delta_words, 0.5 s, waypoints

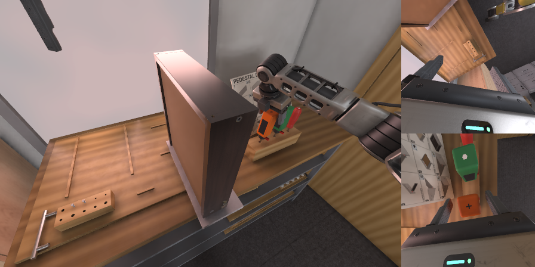R 266 334 482, 35 90 24, 58 0 -82, 77. L -251 50 212, -4 100 2, -39 0 -92, 110. Base. Camera 540, 0 66 75, 100 0 0

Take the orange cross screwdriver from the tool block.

R right 1 down 35 tipaway 0 B500500500
